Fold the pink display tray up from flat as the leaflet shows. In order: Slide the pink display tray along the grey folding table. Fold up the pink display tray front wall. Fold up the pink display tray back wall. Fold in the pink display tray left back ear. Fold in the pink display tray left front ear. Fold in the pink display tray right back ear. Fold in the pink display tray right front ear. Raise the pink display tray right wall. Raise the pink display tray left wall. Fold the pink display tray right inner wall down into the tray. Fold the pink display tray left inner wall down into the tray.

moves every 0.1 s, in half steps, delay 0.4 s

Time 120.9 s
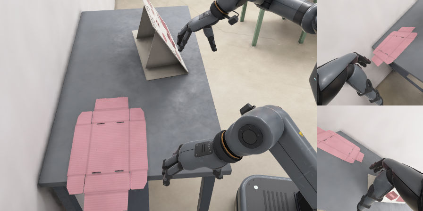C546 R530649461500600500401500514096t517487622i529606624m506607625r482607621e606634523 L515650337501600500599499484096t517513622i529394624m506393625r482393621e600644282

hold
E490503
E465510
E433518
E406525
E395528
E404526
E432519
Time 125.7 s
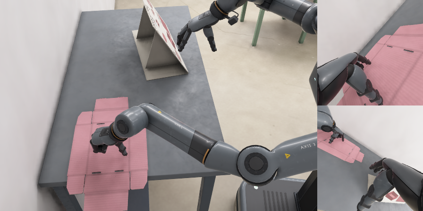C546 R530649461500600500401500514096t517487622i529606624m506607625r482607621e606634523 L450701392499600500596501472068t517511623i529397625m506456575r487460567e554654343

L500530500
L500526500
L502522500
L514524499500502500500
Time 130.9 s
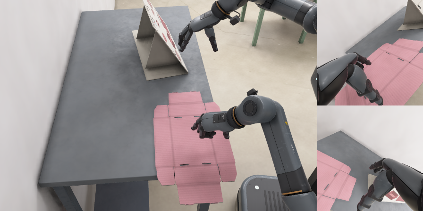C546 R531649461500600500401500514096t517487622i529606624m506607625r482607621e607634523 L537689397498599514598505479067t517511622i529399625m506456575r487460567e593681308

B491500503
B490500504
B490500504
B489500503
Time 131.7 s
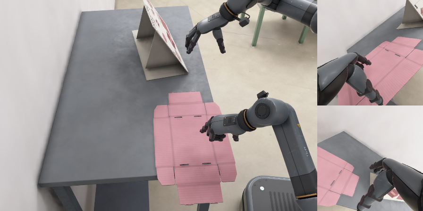C546 R538649458500600500401500512096t517487622i529606624m506607625r482607621e613634521 L544690394498599514598505481067t517511622i529399625m506456575r487460567e602681306

B491500503
B492500503
B492500503
B493500502
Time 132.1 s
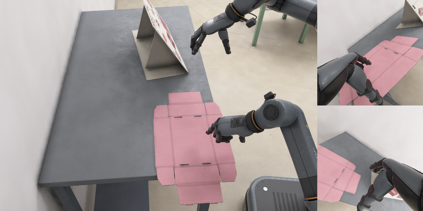C546 R542649456500600500401500512096t517487622i529606624m506607625r482607621e616634520 L549689393497599514598505482067t517511622i529399625m506456575r487460567e607681305

B494500502
B495500501
B496500501
B497500501
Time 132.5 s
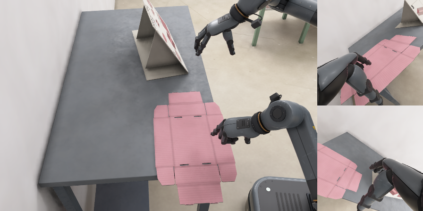C546 R545649454500600500401500511096t517487622i529606624m506607625r482607621e619634519 L553689391497599514598505482067t517511622i529399625m506456575r487460567e612681304

hold
hold
hold
hold
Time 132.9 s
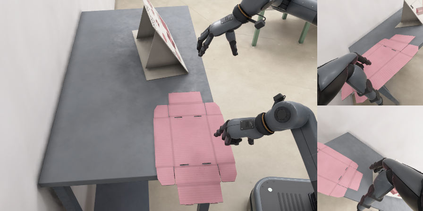C546 R547648454500600500401500510096t517487622i529606624m506607625r482607621e620634519 L555689390497599514598505483067t517511622i529399625m506456575r487460567e615681304

hold
hold
hold
hold
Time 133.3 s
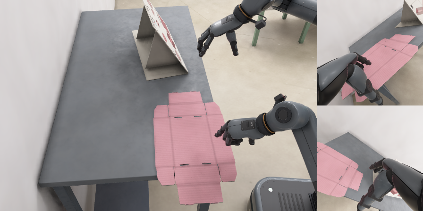C546 R547649453500600500400500510096t517487622i529606624m506607625r482607621e621634518 L555689390497599514598505483067t517511622i529399625m506456575r487460567e615681304

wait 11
Rm500492500r500498500
Rm500470495r502475501
Rm500448475r505446485
Ri500499500m500450455r504442459
Rm500471459r502463447
Rr500487467
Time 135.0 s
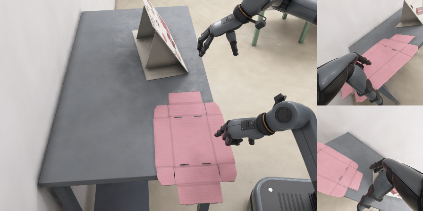C546 R547649453500600500401500510096t517487622i529606624m506605625r482606621e621634519 L555689390497599514598505483067t517511622i529399625m506456575r487460567e615681304

hold
Rm500499497r500500495
Rr500501496
R502502498498500498500m500500499
